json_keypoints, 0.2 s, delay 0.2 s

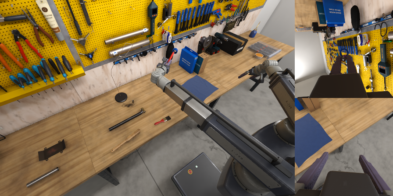R 457 -512 1180, 37 -31 -88, -64 -77 1, 80. L 796 31 1351, 52 -84 -16, 85 52 5, 13. Camera 189 589 1930, 54 -33 -78, -54 -84 -1
{"right": {"points": [413.0, -474.4, 1284.8, 488.7, -473.3, 1179.2, 425.2, -550.0, 1179.9]}, "left": {"points": [733.2, 131.3, 1369.7, 809.9, 39.3, 1351.4, 781.8, 22.2, 1349.8]}}

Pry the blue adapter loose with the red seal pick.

{"right": {"points": [413.2, -474.6, 1285.2, 488.8, -473.4, 1179.5, 425.3, -550.1, 1180.2]}, "left": {"points": [725.3, 170.7, 1369.4, 773.7, 61.9, 1351.3, 753.8, 55.1, 1350.9]}}
